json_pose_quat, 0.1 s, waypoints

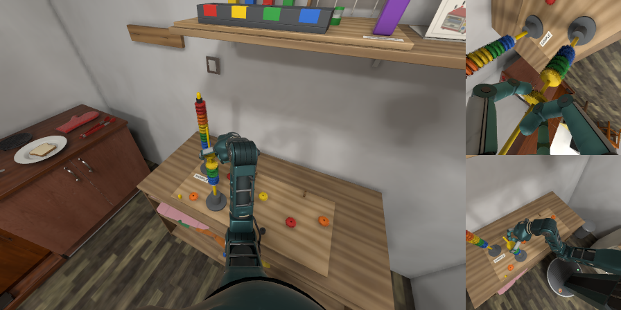R 507 285 355, 13 61 -78, -97 -9 -23, 48, tips 0 -30 141, -19 -11 99, -39 23 154. Base. Head 23 45. Camera 105 33 831, 65 28 -70, 40 -92 0
{"arm": {"position": [0.507, 0.285, 0.355], "rotation": [0.293, -0.722, 0.607, 0.158], "gripper": 0.048, "thumb": [0.000, -0.030, 0.141], "index": [-0.019, -0.011, 0.099], "middle": [-0.039, 0.023, 0.154]}, "base": [0.000, 0.000, 0.000], "head": [0.408, 0.780]}

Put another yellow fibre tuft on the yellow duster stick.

{"arm": {"position": [0.505, 0.285, 0.317], "rotation": [0.299, -0.695, 0.638, 0.145], "gripper": 0.033, "thumb": [0.000, -0.025, 0.140], "index": [-0.018, -0.011, 0.099], "middle": [-0.032, 0.019, 0.153]}, "head": [0.407, 0.789]}
